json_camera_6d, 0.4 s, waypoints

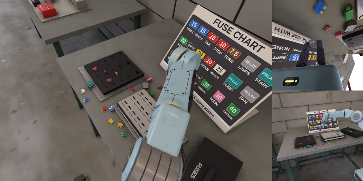R 138 -40 719, -4 22 97, -100 6 -6, 22. Base. Camera 585, 2 -63 -78
{"arm": {"position": [0.138, -0.040, 0.719], "rotation": [0.076, 0.972, -0.221, -0.996, 0.065, -0.059], "gripper": 0.022}, "base": [0.000, 0.000, 0.000]}

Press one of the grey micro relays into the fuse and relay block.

{"arm": {"position": [0.131, -0.038, 0.669], "rotation": [0.449, 0.809, -0.380, -0.882, 0.469, -0.044], "gripper": 0.013}, "base": [0.000, 0.000, 0.000]}
